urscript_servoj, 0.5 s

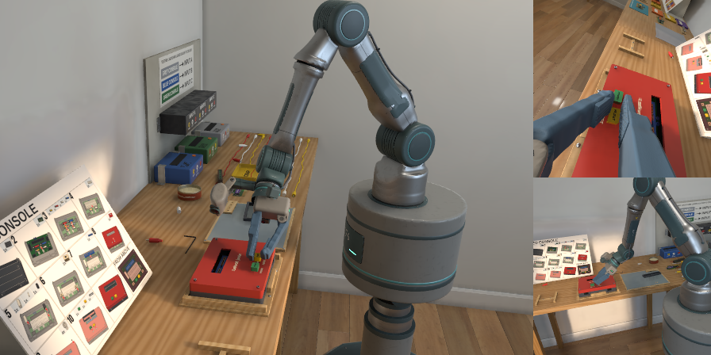R joints -14 32 128 111 40 20, 517 273 70, 32 69 -64, 93 -37 7, 14. Torso joints 130. Base. Camera 745 1328 660, -22 -91 -35, -98 22 4
servoj([-0.2422, 0.5641, 2.2258, 1.9414, 0.6941, 0.3430])
rq_move(215)
set_torso([0.130])
set_base([0.000, 0.000, 0.0000])

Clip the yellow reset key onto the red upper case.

servoj([-0.2387, 0.5593, 2.2279, 1.9339, 0.6944, 0.3479])
rq_move(242)
